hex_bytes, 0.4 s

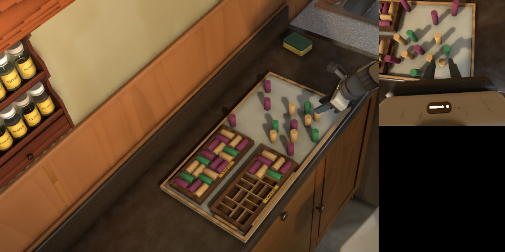R 250 1184 1090, -53 79 31, 50 -1 87, 33. Base. Camera 2174, -11 74 66, 99 14 0

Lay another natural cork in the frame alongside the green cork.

7628078C681181180EB40800800800
